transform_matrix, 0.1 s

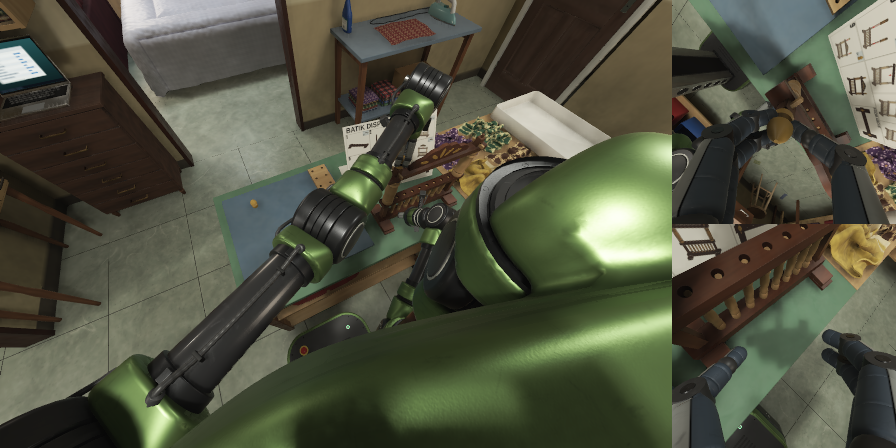R 339 -490 140, 28 -55 -79, -64 -72 27, 83, tips 0 -50 145, 12 50 147, -12 50 147. L 451 -424 354, -12 7 -99, 75 -64 -14, 9, tips 0 12 143, 12 -15 146, -12 -13 146. Base. Head -26 61. Camera 92 -32 853, 43 -21 -88, -43 -90 0
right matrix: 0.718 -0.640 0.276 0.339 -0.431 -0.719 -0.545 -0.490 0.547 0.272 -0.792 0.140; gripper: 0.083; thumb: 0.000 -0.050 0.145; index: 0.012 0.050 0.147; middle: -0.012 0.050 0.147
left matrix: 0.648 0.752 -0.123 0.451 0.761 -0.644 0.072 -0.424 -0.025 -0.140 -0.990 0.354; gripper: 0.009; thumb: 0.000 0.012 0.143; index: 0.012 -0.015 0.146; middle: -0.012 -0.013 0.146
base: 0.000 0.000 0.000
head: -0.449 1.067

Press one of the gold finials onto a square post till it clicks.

right matrix: 0.718 -0.640 0.275 0.339 -0.431 -0.719 -0.545 -0.490 0.547 0.272 -0.792 0.140; thumb: 0.000 -0.051 0.146
left matrix: 0.648 0.752 -0.122 0.451 0.761 -0.645 0.072 -0.424 -0.025 -0.139 -0.990 0.349; gripper: 0.000; thumb: 0.000 -0.013 0.130; index: 0.012 0.015 0.129; middle: -0.012 0.012 0.132
head: -0.447 1.067
